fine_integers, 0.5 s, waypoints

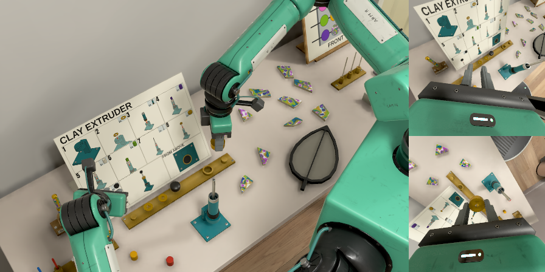R 492 -35 1070, 1 1 -100, -67 74 0, 36. L 609 238 1057, 34 -62 -71, -87 -49 1, 20. Base. Camera 64 618 2044, 37 -51 -78, -81 -58 0
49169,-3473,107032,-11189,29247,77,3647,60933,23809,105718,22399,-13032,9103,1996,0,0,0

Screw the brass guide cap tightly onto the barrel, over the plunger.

47846,1436,106802,-13298,28343,149,2859,60936,23818,105722,22403,-13040,9099,1996,7,-14,-3
